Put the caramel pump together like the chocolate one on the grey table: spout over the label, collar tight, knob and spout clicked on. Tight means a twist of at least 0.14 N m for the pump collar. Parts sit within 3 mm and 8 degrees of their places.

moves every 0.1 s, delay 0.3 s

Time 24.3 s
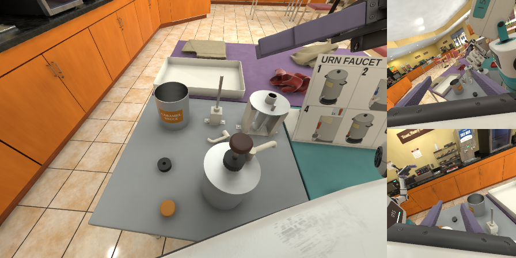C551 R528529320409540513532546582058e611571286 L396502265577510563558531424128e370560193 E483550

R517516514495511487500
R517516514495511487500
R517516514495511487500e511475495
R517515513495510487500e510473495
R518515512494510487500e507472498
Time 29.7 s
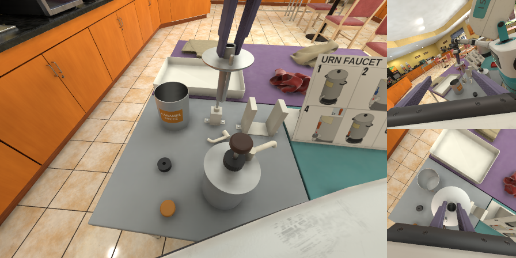C551 R517542347494597522596499528031e586505309 L396502265577510563558531424128e370559193 E483550

R453499521501495501500
R455499521501496501500
R464499517501497501500
R476499512501498500500
R489499506
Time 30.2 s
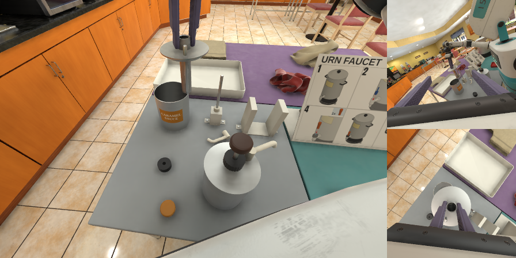C551 R490541357492597521593500536031e559502313 L396502265577510563558531424128e370559193 E483550

hold
R501499500
hold
R500501500
R500509500500500501500
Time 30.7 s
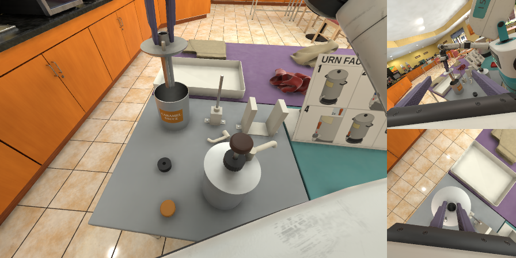C551 R478541363491597522592499539031e545502312 L396502265577510563558531424128e370559193 E483550

R501520500
R502530499501501501500
R501537499
R500541499
R500542500
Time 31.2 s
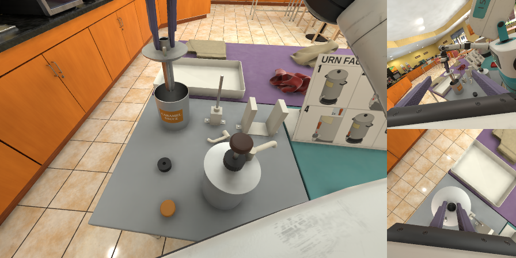C551 R478546363490597522592500539031e547504314 L396502265577510563558531424128e370559193 E483550

R500538500
R500532499
R500524499
R500516500
R500512500
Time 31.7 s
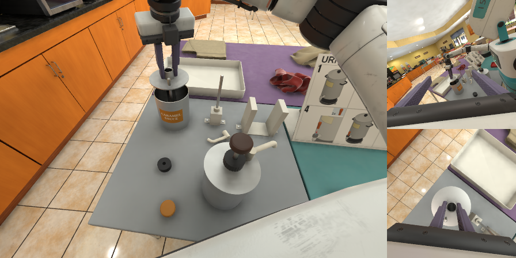C551 R479568363490597523592501538031e554515318 L396502265577510563558531424128e370559193 E483550

R501511499
R500505499
R500500500
hold
hold
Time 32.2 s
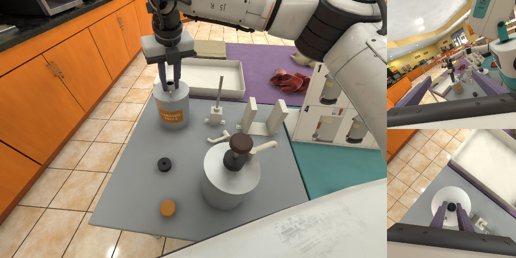C551 R479579363490597523592501539031e555520319 L396502265577510563558531424128e370559193 E483550

R500501500500500500527
hold
hold
hold
hold
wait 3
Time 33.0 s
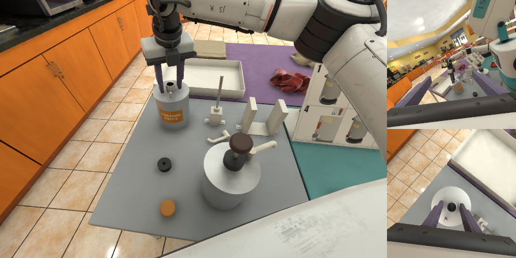C551 R479579363490597523592500539058e555520319 L396502265577510563558531424128e370559193 E483550

R501489497
R505477495500500500478
R515469492501501500500
R526468490502502501500
R538472491502502501500
R545478492502503501500
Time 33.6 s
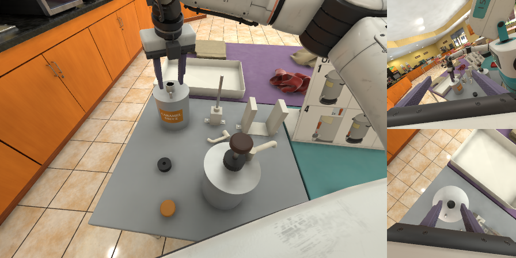C551 R480573361490597523592500538058e556518319 L396502265577510563558531424128e370559193 E483550

R547481493503503501500
R548481492503503500500e544494486
R548481492503503500500e543495483
R546484493502503501500e540499482
R537497498502502500500
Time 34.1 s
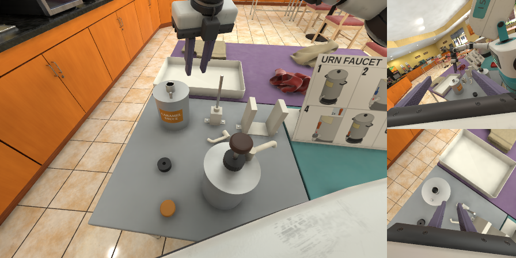C551 R503559356489595530594500534036e577513315 L396502265577510563558531424128e370560193 E483550

R526510503501501500500
R512518507500501500500
R502519507
R499513504
hold
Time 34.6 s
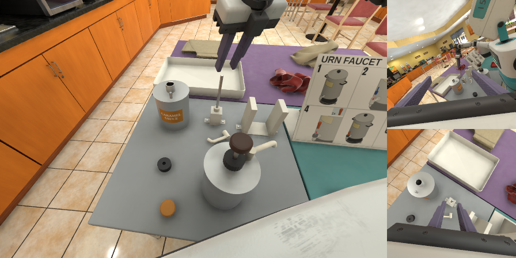C551 R523557355489593534595501530036e597514307 L396501265577510563558531424128e370559193 E483550

hold
hold
R499507503
R498516505
R498521506
R498520507
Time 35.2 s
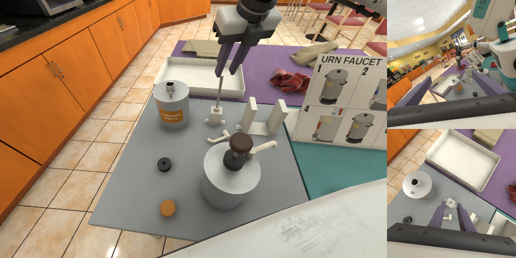C551 R522561357489593534595500530036e598516307 L396501265577510563558531424128e370559193 E483550

R498518506
R498515505
R499508503
R500502502
hold
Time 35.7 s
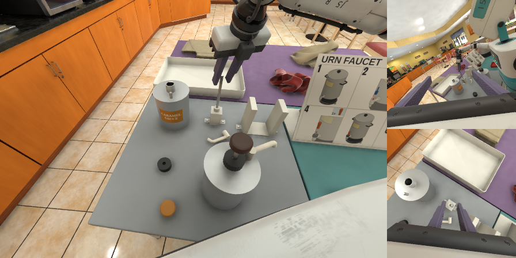C551 R521571360489593534595500530036e597520308 L396501265577510563558531424128e370559193 E483550

R500500500500500500464
hold
hold
hold
hold
hold
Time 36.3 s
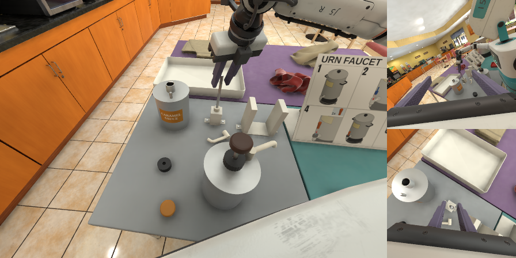C551 R521573361489593534595500530030e597521309 L396501265577510563558531424128e370559193 E483550

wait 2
R500487500
R500472500
R500458499e494481499
R499450499e491477499
R493448500501499500500e484476501
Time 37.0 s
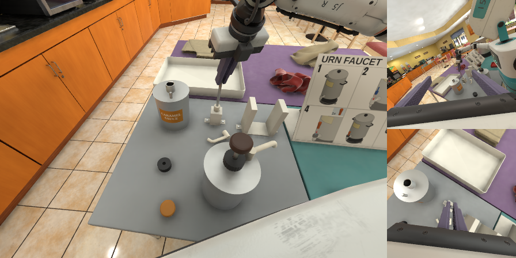C551 R521569361489593534596500530009e597520308 L396501265577510563558531424128e370559193 E483550

R484452501501497500500e478477503
R468462502500494500500
R455473503500491500500
R449479503501490500500
R448479503501491500500
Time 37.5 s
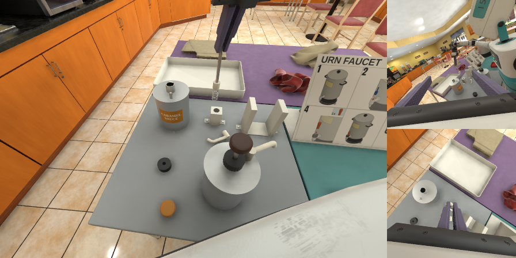C551 R516543361488593533594500533009e589509309 L396502265577510563558531424128e370560193 E483550

R449479503501491500500
R451480503501491501500
R460484502501492501500
R473489501501494501500
R487494501
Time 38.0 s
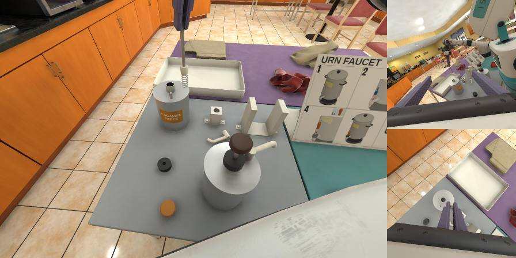C551 R488531363483594530587500550009e563500313 L396502265577510563558531424128e370560193 E483550

R496498501
hold
hold
R502503500
R502506500
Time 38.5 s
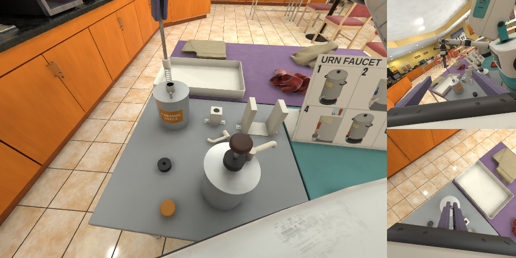C551 R478527363480593530583500555009e550498311 L396502265577510563558531424128e370560193 E483550

R502510500
R501513500
R500516500
R500519500
R500523499
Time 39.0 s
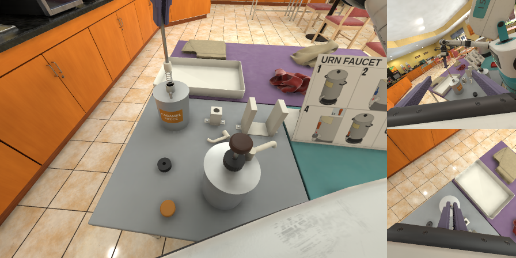C551 R478531363480593530583500555009e552499312 L396502265577510563558531424128e370560193 E483550

R500525499
R500525500
R500527500
R500534500
R500540500
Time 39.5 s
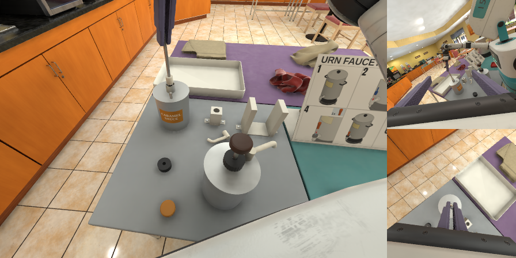C551 R478543363480593530583500555009e556505315 L396502265577510563558531424128e370560193 E483550

R500538500
R500533500
R500524500
R500516500e502505501
R500508499e501500500
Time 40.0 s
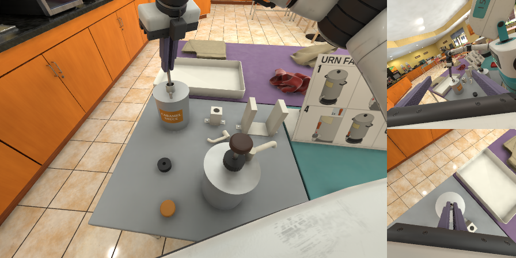C551 R478562363480593530583500555009e561514318 L396502265577510563558531424128e370560193 E483550

hold
hold
hold
R500501500500500500527
hold
hold
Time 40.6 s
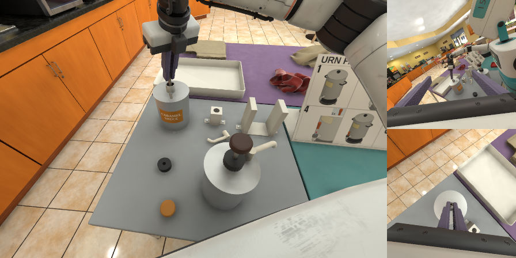C551 R478568363480593530583500555009e562516318 L396502265577510563558531424128e370560193 E483550

hold
hold
hold
hold
hold
hold
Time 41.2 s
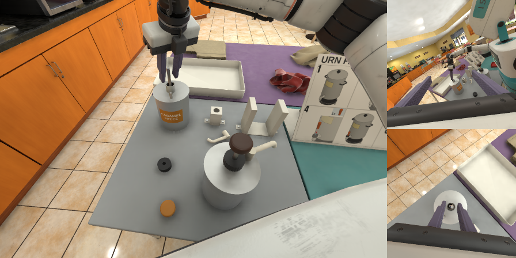C551 R478569363480593530583500555036e562516319 L396502265577510563558531424128e370560193 E483550

R502490497
R504480492500499500536
R505477484499498499500
R505482477498497497500
R501503469497494496500
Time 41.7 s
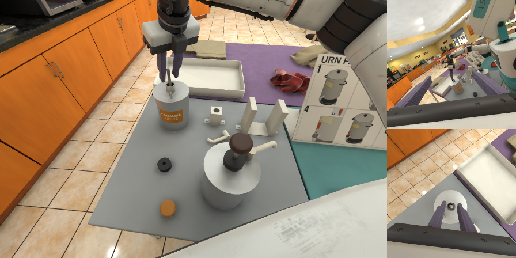C551 R478567362480593530583500555036e562516318 L396502265577510563558531424128e370560193 E483550

R496523463495491495500
R495533462494490494500
R495534461494490493500
R495534461494490493500
R494533461494490494500
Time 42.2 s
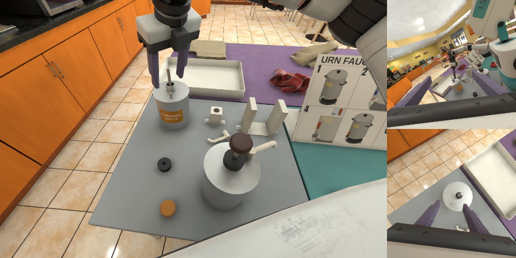C551 R479565348482596524577499563072e564514318 L396502265577510563558531424128e370560193 E483550

R495533461494490494500
R495533461494490494500
R495533462494490494500
R495533463494490494500
R496537471495493496500e485516501
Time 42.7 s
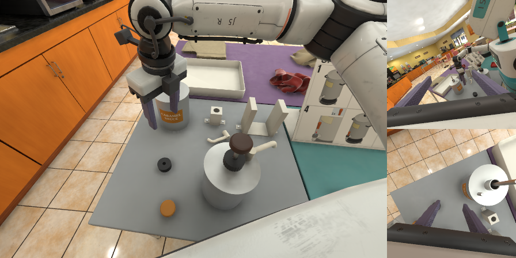C551 R476584326491599511563497577072e557520319 L396502265577510563558531424128e370560193 E483550

R498539481497495498500e488516500
R500533490498497499500
R500524497
R499512501
R500504500
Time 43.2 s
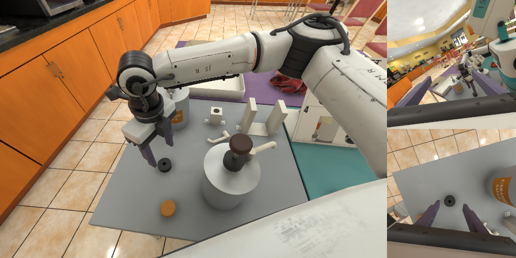C551 R474604309500600501551499586072e548529320 L396502265577510563558531424128e370560193 E483550

hold
hold
R501506500
R501513499
R501515499
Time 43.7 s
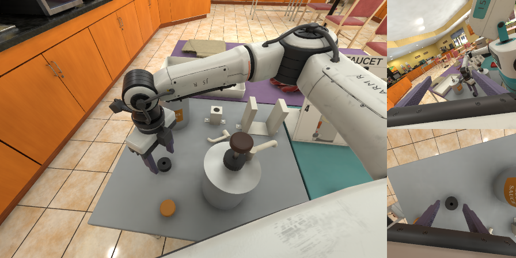C551 R474610308500600500550500587072e548532320 L396501265577510563558531424128e370559193 E483550

R501513500
R500508500
hold
R500500500
R500500500500500500460
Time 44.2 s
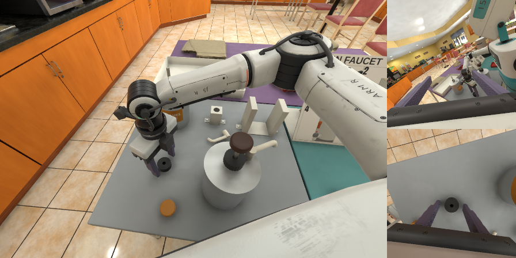C551 R475615308500600500550500587072e548535320 L396501265577510563558531424128e370559193 E483550

R500500500500500500460
R500500500500500500460
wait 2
R500500500500500500460
R500500500500500500490
R500500500500500500490
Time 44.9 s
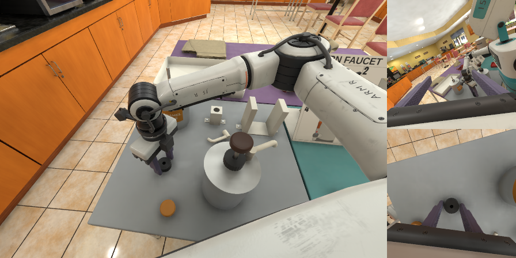C551 R474616308500600500550500587045e548535320 L396501265577510563558531424128e370559193 E483550

R500500500500500500490
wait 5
R500489500
R500476501
R502465507500498500500
R504459515500496499500
R505458524500493499500
R506461529500491499500
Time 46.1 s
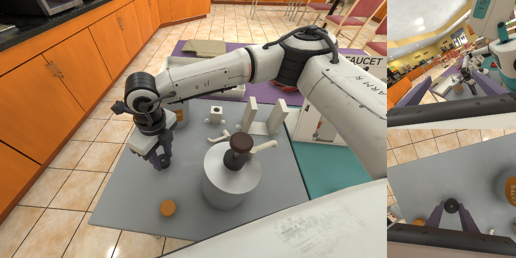C551 R475609308499600500549500587045e548532320 L396501265577510563558531424128e370559193 E483550

R507462532500491500500
R507462532500490500500
R507462532500490500500
R507462532500491500500
R507462532501491499500
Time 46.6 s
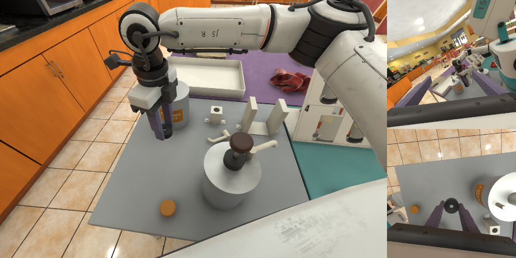C551 R478586323500600500536500593045e553522320 L396501265577510563558531424128e370559193 E483550

R507462532501490499500
R506462532501490500500
R507464533501490500500
R508471536501490500500
R508480538500491500500
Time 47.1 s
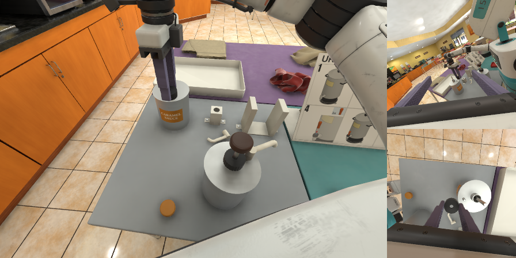C551 R482565341500600499518501598045e552514318 L396501265577510563558531424128e370559193 E483550

R507491533501493499500
R505498525502495499500
R502500514
hold
hold
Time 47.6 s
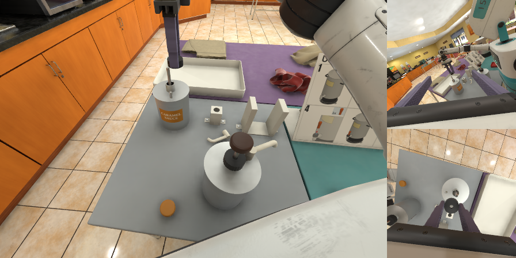C551 R486553360500600499501501600045e542509315 L396501265577510563558531424128e370559193 E483550

R501500500
hold
R498500500
R489502500
R481505499
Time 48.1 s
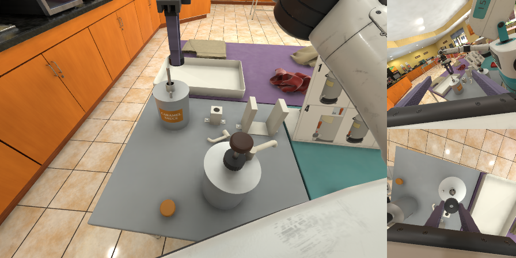C551 R486553362500600500500500600045e539509314 L396501265577510563558531424128e370559193 E483550

R482511499500500500500
R488515501
R495516501
R498514500
R500511500
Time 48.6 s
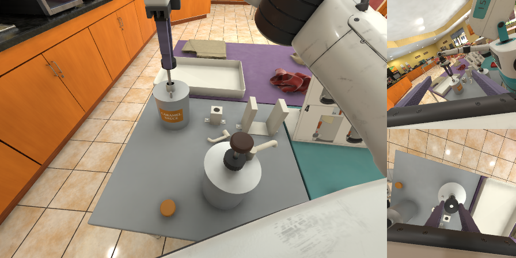C551 R480557362500600500500500600045e532510312 L396501265577510563558531424128e370559193 E483550

R500512500
R500518500
R500522501
R501520500
R500515500
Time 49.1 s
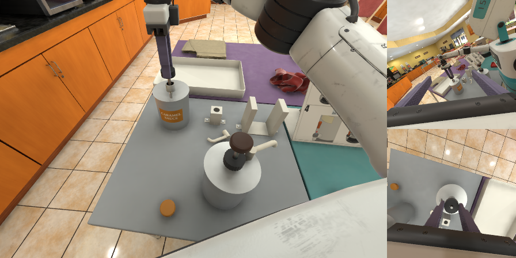C551 R479565362500600500500500600045e534514314 L396501265577510563558531424128e370559193 E483550

R500508500
hold
hold
R499500500500523500500
R499501500500546501500
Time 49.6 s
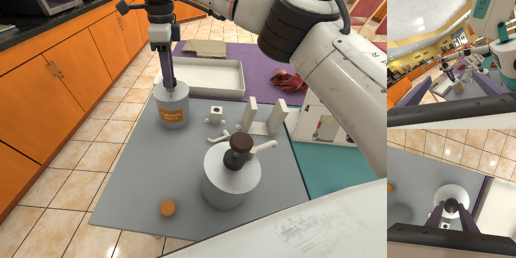C551 R479573362500600500500500600045e537518316 L396501265577510563558531424128e370559193 E483550

R499502500500553501500
R499502500500553500500
R499502500500553500500
R499502500500554500500
R499502500500554500500
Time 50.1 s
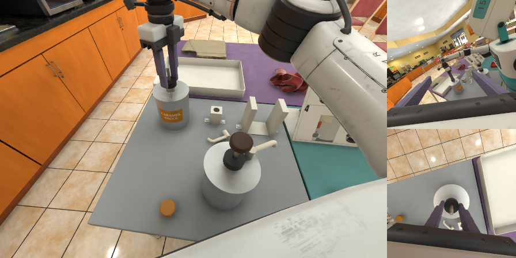C551 R479573362500600500561500579045e537518316 L396501265577510563558531424128e370559193 E483550

R499502500500554500500
R499502500500554500500
R499502500500554500500e502496499
R499502500500553501500
R499502500500553500500
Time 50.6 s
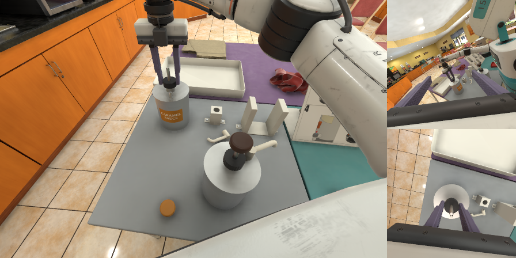C551 R479573362500600500599500487045e537518316 L396501265577510563558531424128e370559193 E483550

R499502500500554500500
R499502500500554501500
R499501500500554501500
R499500500500550500500
R499500500500530500500
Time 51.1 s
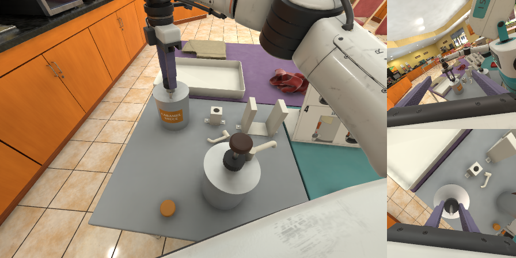C551 R479574362500600500540500408045e537517316 L396502265577510563558531424128e370560193 E483550

R500500500500510500500
hold
hold
R499500500500500500510
R499500500500500500509
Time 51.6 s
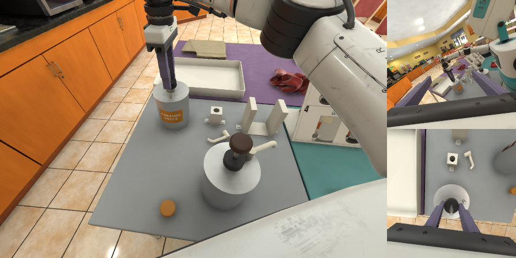C551 R479574362500600500482500402045e537516316 L396502265577510563558531424128e370560193 E483550

hold
hold
R501500501500496500500
R501499500500477500500
R500498500500457500500
R500499500500448500500
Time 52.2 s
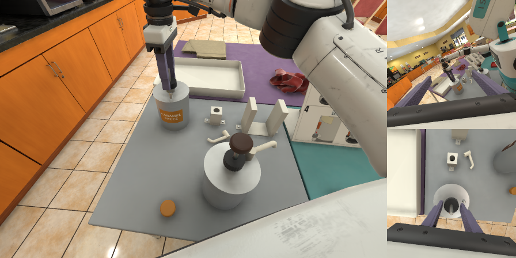C551 R478574362500600500483500401054e536516316 L396502265577510563558531424128e370560193 E483550

R500499500500446500500
R500499500500446500500
R500500500500447500500
R500500500500446500500
R500500500500446500500
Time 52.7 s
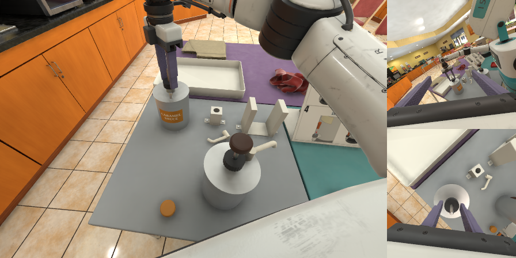C551 R479573362500600500564500423054e537517316 L396502265577510563558531424128e370560193 E483550

R500500500500447500500
R500500500500446500500
R500500500500446500500
R500501500500446500500
R500501500500447500500
